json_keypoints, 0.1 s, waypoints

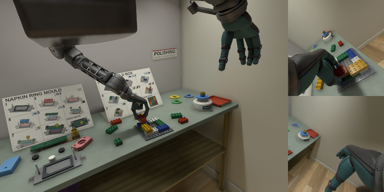R 389 -113 354, 0 0 -100, 100 0 0, 96, tips 15 -12 123, 21 106 124, 4 106 125, -13 107 122. L 257 278 77, 0 0 -100, -100 4 0, 27, tips 14 -24 124, 23 -65 126, 6 -66 125, -10 -43 56. Base. Camera -63 -375 430, 45 84 -32, 86 -50 -9
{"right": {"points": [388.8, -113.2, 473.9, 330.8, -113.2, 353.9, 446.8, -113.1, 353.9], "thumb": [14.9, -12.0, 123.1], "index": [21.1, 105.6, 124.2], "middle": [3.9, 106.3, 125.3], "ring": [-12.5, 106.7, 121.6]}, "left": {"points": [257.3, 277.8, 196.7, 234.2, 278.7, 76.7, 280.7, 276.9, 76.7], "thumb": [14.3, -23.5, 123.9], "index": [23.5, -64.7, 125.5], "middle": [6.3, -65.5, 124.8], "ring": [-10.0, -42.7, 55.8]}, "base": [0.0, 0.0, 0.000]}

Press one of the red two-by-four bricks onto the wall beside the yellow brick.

{"right": {"points": [388.1, -112.3, 473.9, 330.1, -112.3, 353.9, 446.1, -112.2, 353.9]}, "left": {"points": [256.4, 279.8, 193.6, 240.1, 280.3, 73.6, 272.9, 279.5, 73.7], "thumb": [16.8, -40.8, 119.4], "index": [22.5, -54.8, 123.0], "middle": [6.0, -59.5, 122.5], "ring": [-10.0, -42.7, 55.7]}, "base": [0.7, 0.0, 0.000]}
